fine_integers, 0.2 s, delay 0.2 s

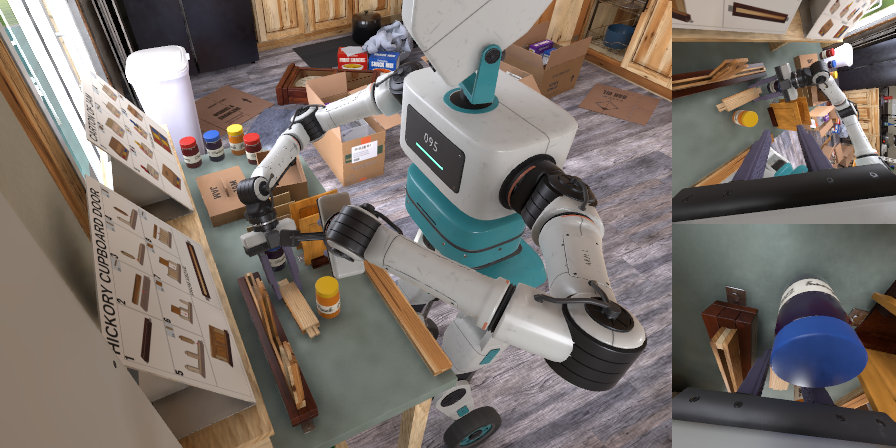R 462 -80 818, -5 53 -85, -100 -10 0, 45. L 395 54 1095, -10 -70 -71, -10 -70 71, 48. Base. Camera 594 627 1705, -26 -68 -69, -92 39 -4
46181,-7964,81810,-20075,18148,5730,4465,39461,5354,109539,23513,-1662,-627,4757,0,0,0

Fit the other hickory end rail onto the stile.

46132,-8058,84111,-20094,18147,5723,3264,39457,5355,109540,23514,-1662,-628,4757,3,-1,1
